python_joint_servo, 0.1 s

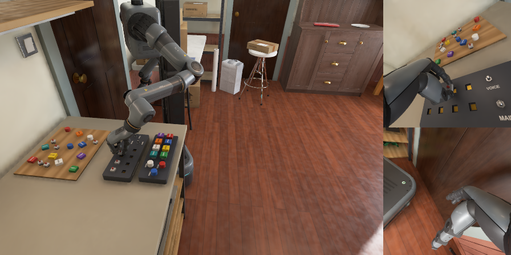R joints -59 14 0 98 45 -22 -40, 28 -368 568, -25 1 -97, 97 0 -25, 96, tips 17 -13 122, 29 106 123, 6 107 125, -18 107 121. L joints -41 39 38 110 79 -60 -40, 286 586 852, 4 -1 -100, -99 16 -4, 4, tips 16 -32 123, 25 -59 125, 6 -45 63, -14 -43 56. Torso joints 689. Base. Camera 271 1337 1468, -30 -76 -58, -93 36 1
right.servo_j([-1.026, 0.237, -0.001, 1.702, 0.791, -0.389, -0.695])
right.gripper.move(0.096)
right.move_thumb(0.017, -0.013, 0.122)
right.move_index(0.029, 0.106, 0.123)
right.move_middle(0.006, 0.107, 0.125)
right.move_ring(-0.018, 0.107, 0.121)
left.servo_j([-0.719, 0.678, 0.668, 1.914, 1.379, -1.052, -0.703])
left.gripper.move(0.004)
left.move_thumb(0.016, -0.032, 0.123)
left.move_index(0.025, -0.059, 0.125)
left.move_middle(0.006, -0.045, 0.063)
left.move_ring(-0.014, -0.043, 0.056)
torso.move(0.689)
base.move(0.000, 0.000, 0.000)

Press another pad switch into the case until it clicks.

left.servo_j([-0.719, 0.678, 0.666, 1.913, 1.378, -1.052, -0.703])
left.gripper.move(0.000)
left.move_thumb(0.018, -0.042, 0.121)
left.move_index(0.024, -0.049, 0.121)
left.move_ring(-0.013, -0.043, 0.056)
